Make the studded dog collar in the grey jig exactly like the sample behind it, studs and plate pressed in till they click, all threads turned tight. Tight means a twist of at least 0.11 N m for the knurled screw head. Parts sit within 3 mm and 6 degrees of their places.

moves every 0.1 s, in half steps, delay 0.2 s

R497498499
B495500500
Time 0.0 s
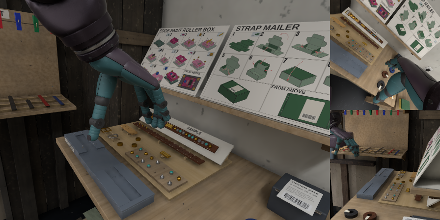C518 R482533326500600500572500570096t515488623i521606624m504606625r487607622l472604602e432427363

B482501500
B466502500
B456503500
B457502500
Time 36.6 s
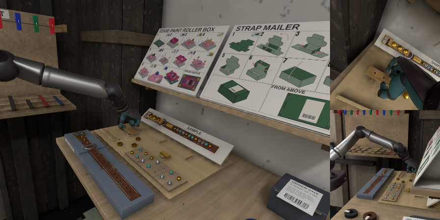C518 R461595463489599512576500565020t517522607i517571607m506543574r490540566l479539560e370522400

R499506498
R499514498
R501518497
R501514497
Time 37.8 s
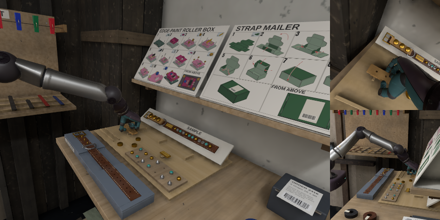C518 R461598464489599512576500565015t517526607i517568608m506543574r490540566l479539560e370523401

Rt501509496i502490495m500500497r500500497l501500497
Rt501511496i502490495m500500497r500500497
R501492497t501512496i502488495m500500497r500500497l501501497
R501484497m500500497r500500497
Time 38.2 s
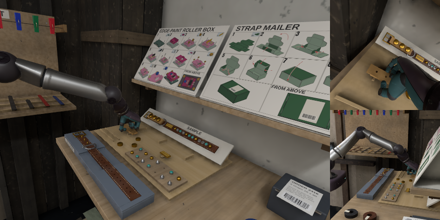C518 R461598464489599512576500565014t517526606i518566607m506543572r490540564l479539558e370523401

R500472496m500500497r500500497l500500498
R496464493m500500497r500500497l500500498
R486456483
R471456466m500500497r500501497l500501498
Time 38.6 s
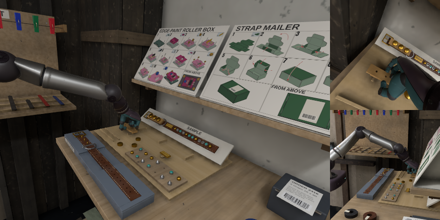C518 R461595464489599512576500565014t517526607i518567608m507543568r490540560l479540555e370523400

R449466440
R429480415e440434434
R416492399m500501498r500501499l500501498
R410498394
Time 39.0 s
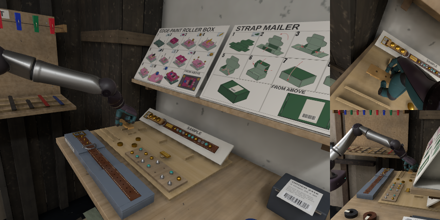C518 R455589458489599513576500565014t518526607i518567608m507543565r490541557l479541552e365518396

R409500392
R408500395m500501500r499501499
R413500399
R420500406e461452387
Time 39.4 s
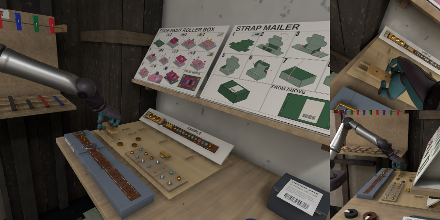C518 R440589441490599513576499565015t518526607i518567608m507544563r490542556l478542551e354505382

R435504421e473462403
R451506439
R466512458
R478514474
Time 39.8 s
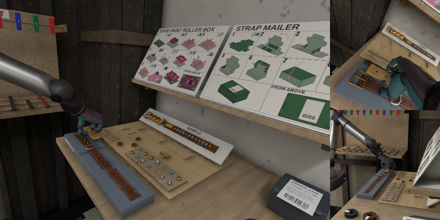C518 R427589426490599513576499565015t518526607i518567608m507545563r490542556l478542551e347497363

hold
hold
hold
R501500497
